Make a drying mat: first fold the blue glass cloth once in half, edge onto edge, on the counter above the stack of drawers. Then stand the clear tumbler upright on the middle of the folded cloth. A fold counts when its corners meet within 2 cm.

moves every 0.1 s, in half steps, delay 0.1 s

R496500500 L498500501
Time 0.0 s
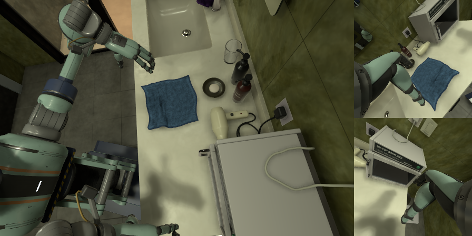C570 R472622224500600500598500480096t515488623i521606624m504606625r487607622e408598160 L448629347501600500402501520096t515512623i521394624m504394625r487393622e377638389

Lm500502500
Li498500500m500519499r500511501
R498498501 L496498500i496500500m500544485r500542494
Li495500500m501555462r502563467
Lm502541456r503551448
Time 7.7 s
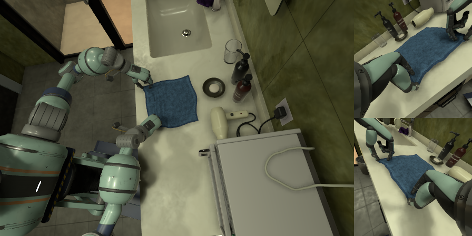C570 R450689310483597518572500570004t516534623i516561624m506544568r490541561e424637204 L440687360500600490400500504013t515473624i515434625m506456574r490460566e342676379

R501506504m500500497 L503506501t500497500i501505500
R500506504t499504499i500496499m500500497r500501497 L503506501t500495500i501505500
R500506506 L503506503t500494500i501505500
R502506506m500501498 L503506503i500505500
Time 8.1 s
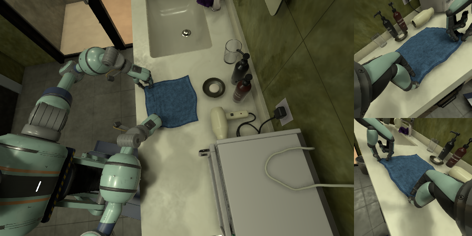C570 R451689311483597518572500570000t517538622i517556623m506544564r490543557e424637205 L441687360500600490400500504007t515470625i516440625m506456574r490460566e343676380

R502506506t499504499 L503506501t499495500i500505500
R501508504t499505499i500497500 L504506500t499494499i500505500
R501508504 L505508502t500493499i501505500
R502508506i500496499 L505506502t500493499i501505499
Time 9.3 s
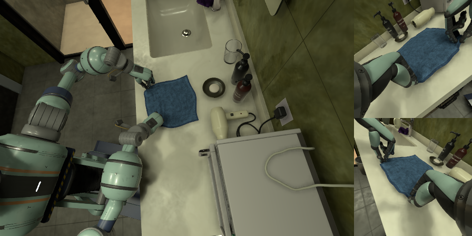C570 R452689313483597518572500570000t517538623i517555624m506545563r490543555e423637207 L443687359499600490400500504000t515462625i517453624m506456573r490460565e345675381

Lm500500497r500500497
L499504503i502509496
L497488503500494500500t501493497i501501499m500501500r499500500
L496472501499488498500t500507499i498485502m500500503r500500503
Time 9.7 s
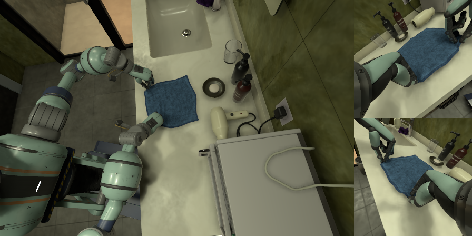C570 R452689313483597518572500570000t517538623i517555624m506545563r490543555e423637207 L443687359499600490400500503000t515461625i518452625m506456569r490460562e345675381

R498508501 L490466497499482498500t500516500i497480501m500500505r500500504
L485472495500482500500i497482500
L490484497500488500500r500500502
hold
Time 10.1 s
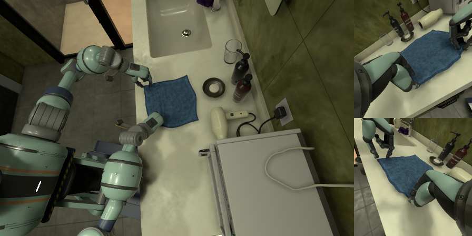C570 R452689313483597518572500570000t517538623i517555624m506545563r490543555e423637207 L441681359501600490400500491015t515474624i515432626m506456574r490460565e346674381

hold
Li500499500
hold
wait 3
L501502502t500499500i500501500
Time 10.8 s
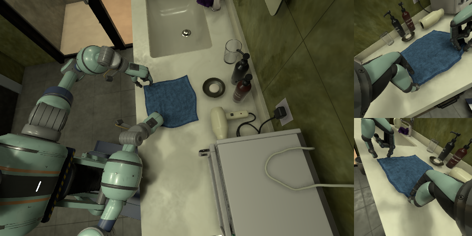C570 R452689313483597518572500570000t517538623i517555624m506545563r490543555e423637207 L441681359501600490400500490019t515477624i515430625m506456574r490460566e346674381

L503510503t501495499i501504499m500500499r500500499
L508518503t500499500i500501500m500501500r500499500
L510520504m500501500r500499500
L510518504500498500500m500500501r500500501
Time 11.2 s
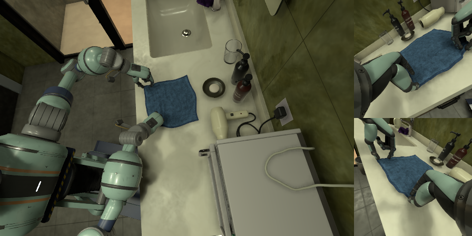C570 R452689313483597518572500570000t517538623i517555624m506545563r490543555e423637207 L443684359501600490400500490015t515474624i515432625m506457574r490460566e346674381

L506516504
L503514503
L503512501
L500508500
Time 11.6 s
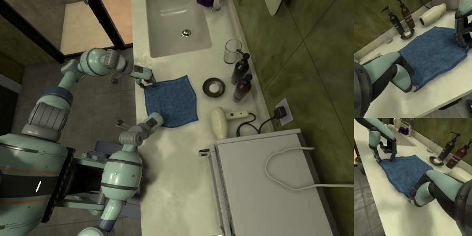C570 R452689313483597518572500570000t517538623i517555624m506545563r490543555e423637207 L444687359501600490401500490016t515475624i515431625m506457575r490460567e346675381

L498506501
L498508501
hold
Lt501500500
hold
L498506501
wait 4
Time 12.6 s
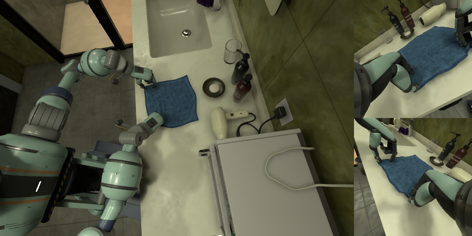C570 R452689313483597518572500570000t517538623i517555624m506545563r490543555e423637207 L445687359501600491401500490017t515475624i515431625m506457575r490460567e346675381

Lt501498500i500501500
L500506500t501495500i500504500
L503506501
Lt500495500i500504500
L503508503t500496500i500504500
L503506503t499496500i500504500
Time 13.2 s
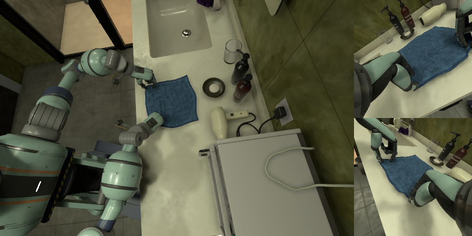C570 R452689313483597518572500570000t517538623i517555624m506545563r490543555e423637207 L445687359501600491401500490011t515471624i515434625m506457575r490460567e346675381

Rt499508498 L503506503t499496500i500504500
L503506503t500495500i501505500
L503506503t500495500i501505500
Rt499508497 L503508503t500494500i501505500
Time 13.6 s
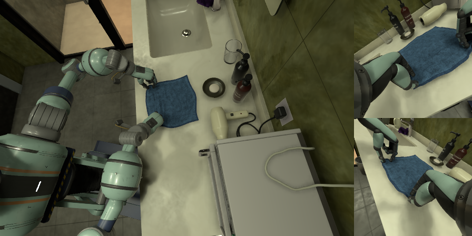C570 R452689313483597518572500570000t517539623i517555624m506545563r490543555e423637207 L446687359501600491401500490005t515468625i516439625m506457575r490460567e347674382

L503508503t499494500i500505500
Ri501493498 L503506501t499494500i500505500
L503508501t500493499i501506500
L503508503t500498499i501506499
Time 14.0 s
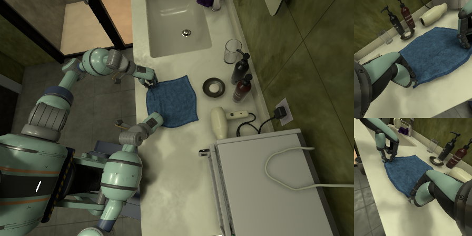C570 R452689313483597518572499570000t517538623i517555624m506545563r490543555e423637207 L447687359501600491401500490000t515463625i516444626m506457575r490460567e348674382

L503508503i501507499
Li501507498
Rt499509497
Lt500496499i500502499
Lt501492498i501505498m500500499r500500499
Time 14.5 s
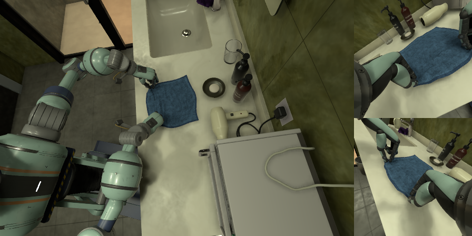C570 R452689313483597518572499570000t517538623i517555624m506545563r490543555e423637207 L448687359501600490401500490000t515465625i517448626m506457575r490460567e349674382

R498506501 L499504503t501488496i502510496m500500497r500500497
R500500500 L501498502t501485495i502512495
R503490501 L505488502i502512496m500500497r500500497
R505478502 L505476502t501487496m500500497r500500497
R505470502 L505468502m500500497r500500497
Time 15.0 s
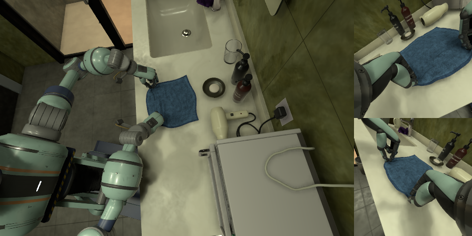C570 R453688313483597518572500570000t517538623i517555624m506545563r490543555e423637207 L449686360501600490401500489000t515463624i517449625m506456572r490460564e350673383

R503470501 L505470502t501488496m500500497r500500497
R501476502 L503476503i501511496m500500497r500500497
R500486500 L501486502m500500497
Lt502489496m500500497r500499497
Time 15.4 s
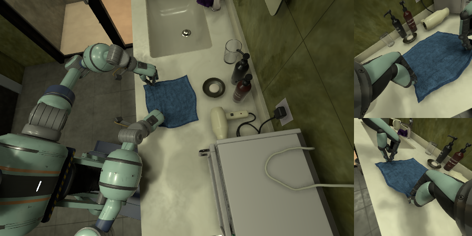C570 R454683313483597518572500570000t517539623i517556624m506545563r490543555e423634208 L450681360501600490401500490000t515460624i517450625m506456568r490460560e353671384

R497498499 Li502510496m500500497
Lt502489497i502509497m500499498
Lt501490497i501507497r500498499
Lt501495500i500501500m500499500r500499501
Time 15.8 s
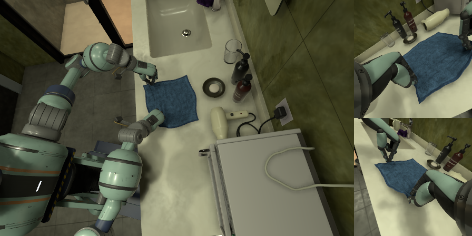C570 R455682313483597518572500570000t517539623i517556624m506545563r490543555e423634208 L450680360501600490401500489000t515461624i517451625m506456565r490459557e354671384

Lt501496499i500499500m500500503r500500503
Lt501496499i500499500m500501505r500502505
Lt500497499i500499500m500501506r500502505
Lm500501505r500501505
